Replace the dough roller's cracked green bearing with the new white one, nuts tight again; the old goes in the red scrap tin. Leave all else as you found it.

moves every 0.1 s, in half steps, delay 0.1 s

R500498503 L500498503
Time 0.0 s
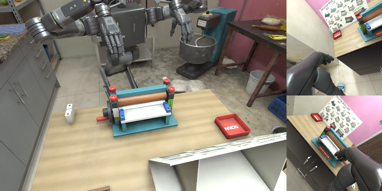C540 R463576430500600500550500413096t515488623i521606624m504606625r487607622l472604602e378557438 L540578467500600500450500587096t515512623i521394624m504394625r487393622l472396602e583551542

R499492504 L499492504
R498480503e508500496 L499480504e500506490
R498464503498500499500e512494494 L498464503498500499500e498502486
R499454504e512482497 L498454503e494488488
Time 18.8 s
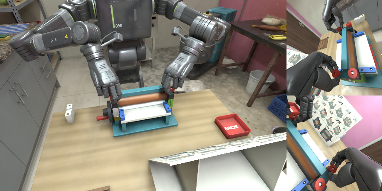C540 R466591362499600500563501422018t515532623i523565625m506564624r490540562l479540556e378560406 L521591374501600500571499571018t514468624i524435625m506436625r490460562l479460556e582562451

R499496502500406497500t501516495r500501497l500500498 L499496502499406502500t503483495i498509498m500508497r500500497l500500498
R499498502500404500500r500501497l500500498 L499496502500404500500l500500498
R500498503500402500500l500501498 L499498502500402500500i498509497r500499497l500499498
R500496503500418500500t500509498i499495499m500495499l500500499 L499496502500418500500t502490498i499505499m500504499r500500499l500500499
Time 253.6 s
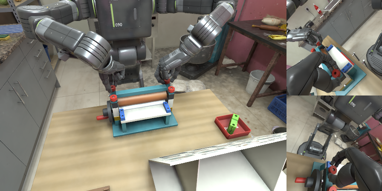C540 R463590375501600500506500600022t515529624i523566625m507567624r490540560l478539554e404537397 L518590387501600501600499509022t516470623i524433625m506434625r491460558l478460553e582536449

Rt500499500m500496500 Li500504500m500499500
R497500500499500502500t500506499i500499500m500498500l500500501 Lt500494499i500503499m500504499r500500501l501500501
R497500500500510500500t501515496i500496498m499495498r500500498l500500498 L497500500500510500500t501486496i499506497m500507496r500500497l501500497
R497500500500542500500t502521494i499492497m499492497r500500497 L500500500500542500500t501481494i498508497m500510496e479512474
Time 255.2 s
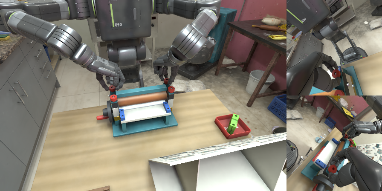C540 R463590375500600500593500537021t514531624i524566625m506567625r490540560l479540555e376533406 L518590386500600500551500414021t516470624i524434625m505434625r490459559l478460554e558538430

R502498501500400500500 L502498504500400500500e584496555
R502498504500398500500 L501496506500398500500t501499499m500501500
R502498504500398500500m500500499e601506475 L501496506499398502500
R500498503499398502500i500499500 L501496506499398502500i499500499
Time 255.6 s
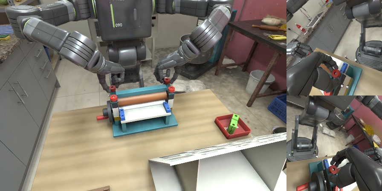C540 R463590375501600500542499591023t514529624i524567625m506568625r490540560l479540555e394537399 L518590386501600501596499472022t516470623i524433625m505434625r490459559l478460554e575538441

R500498503499406502500t501499500m500498500r500500506l500499505e587494490 L501496506499406502500t500503501i499500500m501501501r500501507l500501505e556478562
R500498503499442502500i500497501m500497501 L498496503499442502500t500500501i500501500m501500500
Rm500497501 Lt500492498i500505499m500504498r500500503l501500502
R496500499499500502500t500501500i500501500m500501500 L497500500t501484495i499509498m500508496r500500497l501499498
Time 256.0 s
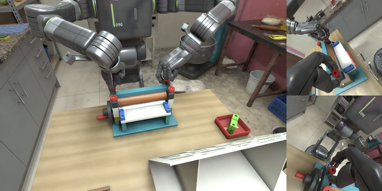C540 R464590375500600500489500599023t515527624i524565625m506566625r490540565l479538559e410536397 L518590387500600501597500526022t516471624i523433625m506433625r490460566l478461559e586534453

R496500499499510502500t501508499i499499499m500498499r500500499l500501499 L497498500498508499500t501484495i499509498m500509497r500500497
R499498502500542500500t501517496i499494498m500493497r500500497l500500497 L499498502498542499500r500500497l501500498
R498498503500576500500t502520494i499491498m500491497l501500497e438502506 L498498499500578500500m499509497r500500497l500500498e454520451
R496498502500596500500r500500497l501500497 L498498499500596500500i499509498l500500498
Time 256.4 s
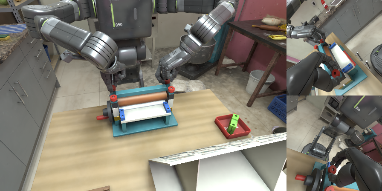C540 R464590375500600500511500599018t515530624i524564625m506564624r490540564l479539558e408537397 L518590387500600500600500505017t516467623i524435625m506435625r490460562l479460556e584536451

R495496504500602500500t503519494i499491497m500492497r500500497l501501497e404496521 L497498500500600500500r500500497l500500498
R495498504500602497500r500500497 L497500500500600500500t499485495i499509497r500499497l500499498e420504437
R496498502498602499500i498491497r500500497l500500498 L499498502498602499500
R496496502500602500500t504518494m499492497r500500497l500500498e414480538 L499498502500602497500
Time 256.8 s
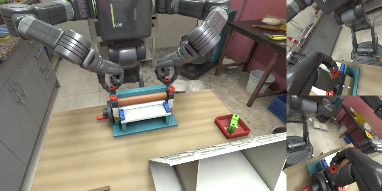C540 R463590375499600500576500565017t514532624i524563625m507564625r491540560l480540554e389536400 L518590386499600500577501436017t517468623i524436625m506436625r490460558l479460553e570539438

R498496503500594497500 L497498500500594497500r500499498l500499498
R498496503500562497500 L499498502500562497500
Ri498489497r499501499l500501499
L500498503r499498499
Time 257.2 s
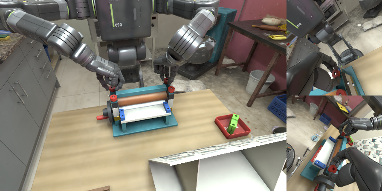C540 R463590375500600500599500517017t514532624i524565625m506564625r491540558l479540553e374532407 L518590386499600500532500405017t516468623i524436625m506436625r490459556l478458551e556538429

hold
Rt503513496i499492497m500493497r500501499 Lt499488497i499506499m500506498r500499500
Rt501504499i500497499m500498499r501500500 Lt500496499i500502499m500502499r500501500
R499496502500492500500t500499500i500501500m500501500 L500498503500492500500t500501500i500499500m500499500
R499498502499458502500t500499500i500501500m500501500r500499500 L500498503500458500500t500501500i500499500m500499500r500501500e528500513
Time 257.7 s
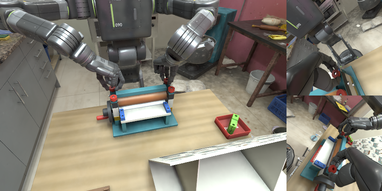C540 R463590375500600500599500517018t515532624i524565625m506565625r490541557l479541552e374532407 L518590386500600500532500405018t516469624i524436625m506435625r490458556l478458551e556538429

R500498503499422502500t500498500i500501500m500501500 L500498503500422500500t500501500i500499500m500499500
R503498502500404500500t500498500m500501500e578518463 L503500502500404500500e576504542
R503500502500400500500t500498500i499500500 L505500504499400502500
R502498504500398500500 L504496505499398502500e584494561
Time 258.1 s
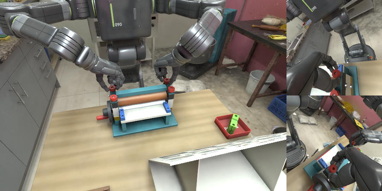C540 R463590374500600500579500561022t514530624i524568626m506567625r490540557l479541552e384535402 L518591386501600500572499431022t516470624i524434625m506434625r490459556l478458551e566539435

R502498504500398500500e600502477 L501494506499398502500
R500498503499398502500t500499500i500499500m500499500r500500502l500499501 L499496504499398502500
R500498503499406502500t500498501i501497500m501497500r500500509l500498508 L499496504499406502500t499499500i499499500m501502500r500501510l501503509
R500498503499442502500t500501500i500499499m501499499 L499496504499442502500t499498500i499500500m501501500e531480538
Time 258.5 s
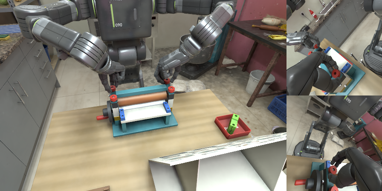C540 R463590375501600500515500599024t515529624i523568626m506568625r490540558l479540552e404537397 L518590387501600501600499500022t516470624i524434625m506433625r490459556l478458551e582536448

Rt501508499i500496499m500497499r500501504l500500504 Lt500490498i499504500m500504499r500500506l500501505
Rt501516496i499494498m500495498r500501498l501501498 L497498500t501485495i499508498m500507497r500499498l500499498
R497498500500508500500t502519494i499492498m499493497 L497500500500508500500t501489497i499506499r500500497l501500497
R498498503500542500500r500500497l501501497 L497498500498542499500t501487496i499506498m500507497r500500497l501499497
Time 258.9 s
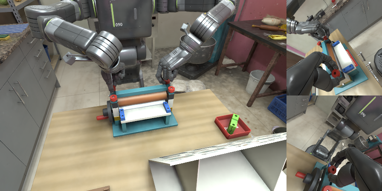C540 R464590375500600500490500599019t515530624i523564625m506564624r490541564l479539558e410537397 L518590387500600501597500526019t516468624i523435625m506434625r490459564l479461558e586534453

R498498503499578502500t502518494i499492498m500492497r499500497l500500498 L497498500498578499500t500485496i499507498m499507498r500500497l501499498
R496498502500596500500l500500498e419494514 L497498500500596500500i499508498m499508498l500500498e440520437
R495498504500602500500r500500497l500500498 L497498500500602500500t500483494i499509497m500509497r500500497l500500498
R495496504498602499500l500501498e404490528 L497500500500602500500l500500498e415506434
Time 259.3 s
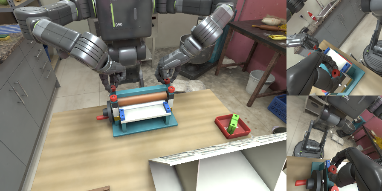C540 R464590375499600500537500593017t515531624i524563625m506564624r490541561l479540555e399537398 L518590387500600500598500478018t516468624i523435625m506435625r490459560l479460554e579538445

R496496502498600499500i499493498r500501497l500501498 L497500500501602498500r500499497l500499498
R498498503500602497500e415484536 L498498503501602498500i499508498
R498496503500596497500t502513496i499495498m499493498 L498498503501596498500t500487496i499506499m499507498
R498496503500560497500t501504499i500498499m500498499r500500501 L498498503501560498500t500495499i500502500m500502500r500500501
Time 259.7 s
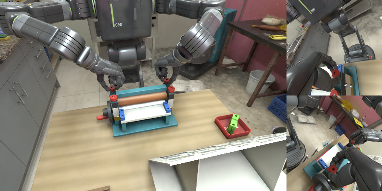C540 R463590375499600500591501542017t514532624i524563625m507565624r490541557l478541552e379534404 L518590386499600500556500417018t516468624i523435625m507435625r490459557l479459552e562539432

R499496502498514499500t500499500i499500500m500500499r500499501l500500501 L499498504500514500500t501500500i500499500m500499500r500501501l500501501
R500498500499462502500t500498500i500501500m500501500e526508485 L502500504498462499500t500501500i500499500m500498500e526496509
R500498500499422502500t500498500 L502500504498422499500i500498500m500498500
R502498501500404500500e576518465 L505498504500404500500
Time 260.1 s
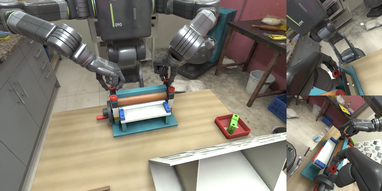C540 R463590375500600500596500529021t515531624i524566625m506567625r490540558l478541553e376533406 L517590386500600500544500410021t517470624i524434625m506434625r491459558l478460553e558538431

R503498502500400500500 L505498504502400501500e580500553
R502498504500398500500 L502496504500398500500
R500498503500398500500m501500499 L499496504499398502500e575488566
R500500503499400502500m501500499 L499496504499398502500i500501500
